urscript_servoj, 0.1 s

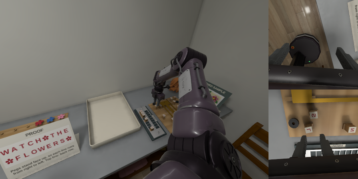R joints -48 123 -16 69 -27 40 37, 389 -666 82, 0 0 -100, -93 37 0, 30. L joints 154 42 -147 113 -67 37 -172, 445 267 292, 0 0 -100, 67 -75 0, 110. Torso joints 739. Base. Camera 114 -68 667, 54 -61 -58, -75 -66 0
servoj([-0.8304, 2.1418, -0.2712, 1.2109, -0.4732, 0.7028, 0.6489]) # right
rq_move(186) # right
servoj([2.6794, 0.7248, -2.5653, 1.9755, -1.1727, 0.6374, -3.0059]) # left
rq_move(0) # left
set_torso([0.739])
set_base([0.000, 0.000, 0.0000])

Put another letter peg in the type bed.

servoj([-0.9222, 2.1459, -0.2442, 1.1392, -0.4108, 0.7334, 0.5777]) # right
servoj([2.6811, 0.7272, -2.5665, 1.9775, -1.1734, 0.6371, -3.0065]) # left
set_base([0.000, 0.000, 0.0004])
